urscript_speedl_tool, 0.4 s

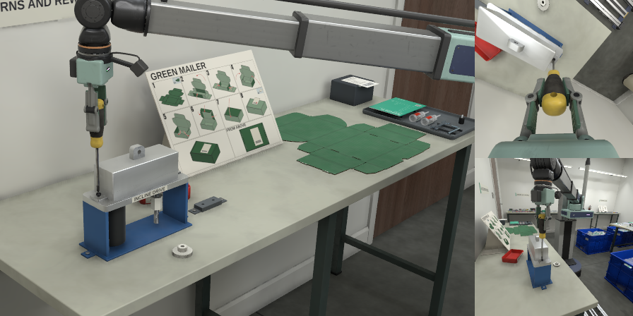R -260 503 1406, 0 100 0, -17 0 -99, 31. Camera 1581, 2 38 93, 100 -5 0

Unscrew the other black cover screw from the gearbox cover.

speedl(in_tool([-0.003, 0.001, -0.001, 0.00, 0.00, 2.18]), a=5)
rq_move(182)
